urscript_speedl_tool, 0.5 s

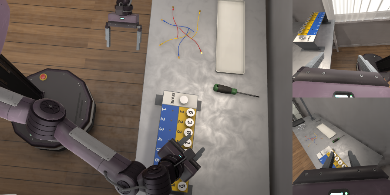R 142 921 133, 56 63 54, 69 1 -73, 45. L -93 1082 546, -5 65 -76, -98 13 17, 110. Camera 1277, 0 96 29, 100 0 0

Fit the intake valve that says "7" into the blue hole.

speedl(in_tool([-0.076, -0.001, 0.062, 0.00, 0.00, 0.00]), a=5) # right
rq_move(151) # right
speedl(in_tool([-0.075, 0.013, 0.064, 0.00, 0.00, 0.00]), a=5) # left
rq_move(0) # left
